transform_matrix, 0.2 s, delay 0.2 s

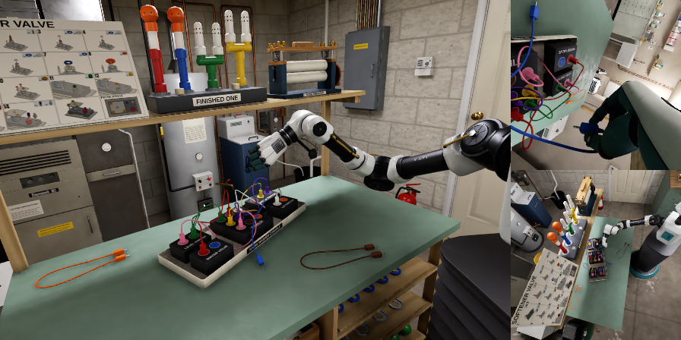R 584 -446 256, 76 -42 -49, 37 91 -19, 3, tips 15 33 124, 16 57 126, 7 45 63, -10 43 55, -22 42 51. Base. Camera 587 437 547, -2 -95 -32, -100 4 -6
matrix: -0.529 0.371 0.764 0.584 0.034 0.908 -0.417 -0.446 -0.848 -0.194 -0.493 0.256; gripper: 0.003; thumb: 0.015 0.033 0.124; index: 0.016 0.057 0.126; middle: 0.007 0.045 0.063; ring: -0.010 0.043 0.055; little: -0.022 0.042 0.051
base: 0.000 0.000 0.000

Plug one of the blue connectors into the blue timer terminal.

matrix: -0.605 0.424 0.674 0.591 0.303 0.905 -0.299 -0.500 -0.737 0.023 -0.676 0.164; gripper: 0.000; thumb: 0.016 0.046 0.120; index: 0.019 0.043 0.120; middle: 0.007 0.045 0.064; ring: -0.010 0.043 0.056; little: -0.021 0.041 0.051
